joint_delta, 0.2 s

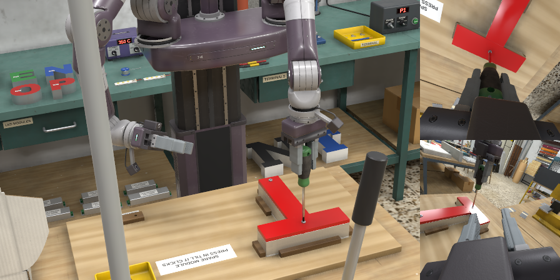R joints 49 54 56 79 -96 -85 -39, 380 -218 1106, 67 74 -7, 67 -56 49, 38. L joints -19 55 21 59 0 43 -146, 547 25 1090, 2 0 -100, -26 97 -1, 32. Torso joints 966. Base. Camera 1752 -547 1854, -85 25 -46, 30 95 -5

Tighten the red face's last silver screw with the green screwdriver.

R501499501501499500499500 L502485505512508494447468
